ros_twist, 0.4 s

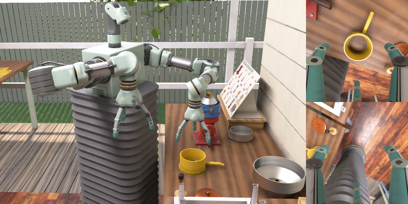R 341 -328 349, 0 0 -100, -90 -44 0, 142, tips 0 -81 147, 70 41 147, -70 41 147. L 437 35 171, -1 0 -100, 99 -14 -1, 142, tips 0 81 146, 70 -41 147, -70 -40 147. Base. Camera 986 -1193 861, -50 79 -36, 85 53 -1

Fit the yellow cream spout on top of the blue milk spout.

right_twist: {linear: {x: 0.000, y: 0.000, z: 0.000}, angular: {x: 0.00, y: 0.00, z: 0.00}}
right_gripper: {position: 0.142}
right_thumb: {thumb_x: 0.000, thumb_y: 0.000, thumb_z: 0.000}
right_index: {index_x: 0.000, index_y: 0.000, index_z: 0.000}
right_middle: {middle_x: 0.000, middle_y: 0.000, middle_z: 0.000}
left_twist: {linear: {x: 0.001, y: -0.005, z: -0.121}, angular: {x: 0.00, y: 0.00, z: -0.30}}
left_gripper: {position: 0.142}
left_thumb: {thumb_x: 0.000, thumb_y: 0.000, thumb_z: 0.000}
left_index: {index_x: 0.000, index_y: 0.000, index_z: 0.000}
left_middle: {middle_x: 0.000, middle_y: 0.000, middle_z: 0.000}
cmd_vel: {linear: {x: 0.000, y: 0.000}, angular: {z: 0.000}}
